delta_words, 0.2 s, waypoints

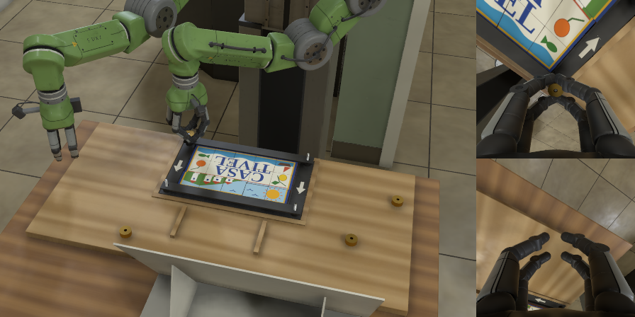R -389 925 1069, 0 100 0, -27 0 96, 17, tips 19 -17 147, 18 16 147, -18 16 146, -18 -16 147. L -114 950 1160, 0 100 0, -90 0 -43, 0, tips 19 4 145, 18 -6 146, -18 -2 144, -18 6 145. Base. Camera 1004, 0 66 75, 100 -1 0

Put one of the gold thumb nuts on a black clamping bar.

R left 1 close 1t500499499i500500500m500501500r500500500 L up 2 ccw 1 open 16t500512501i500489500m500483502r500512501 B500501500
